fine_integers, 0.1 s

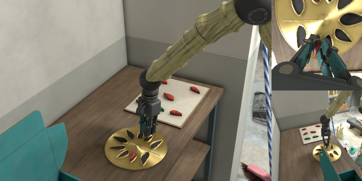R 688 -284 56, 7 6 -100, 69 -73 0, 18. Camera 640 731 896, 7 -84 -54, -100 -5 -6
68755,-28373,5567,-28853,-11516,-1439,1780

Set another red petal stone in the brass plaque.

68915,-28039,5044,-28830,-11352,-1485,990
